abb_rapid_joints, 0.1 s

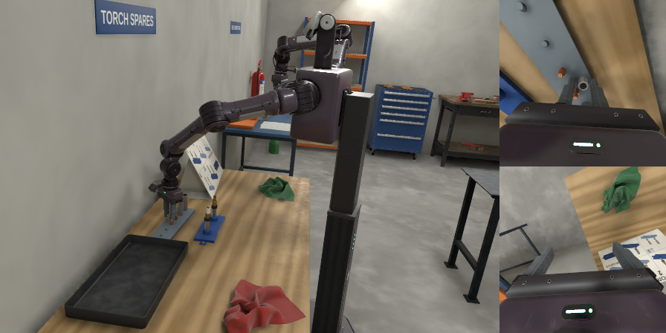R joints 4 135 -7 109 -70 41 112, 376 -457 445, 0 0 -100, 0 100 0, 110. L joints 75 39 -117 62 -53 5 8, 533 329 35, 1 0 -100, 94 -34 0, 29. Torso joints 879. Base. Camera -324 1616 775, 36 -88 -32, -92 -39 7
T_ROB_R: MoveAbsJ [4.3,134.9,-7.5,109.4,-70.5,41.2,112.0], vmax, fine, tool0;
T_ROB_R: g_MoveTo 110.0;
T_ROB_L: MoveAbsJ [75.4,38.5,-116.6,62.0,-52.6,4.9,8.0], vmax, fine, tool0;
T_ROB_L: g_MoveTo 28.9;
Set_torso [878.7];
Set_base [0.0,0.0,0.0];

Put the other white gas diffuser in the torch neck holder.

T_ROB_L: MoveAbsJ [75.4,38.5,-116.6,62.0,-52.6,5.0,8.0], vmax, fine, tool0;
T_ROB_L: g_MoveTo 17.1;
Set_base [-0.1,0.0,0.0];
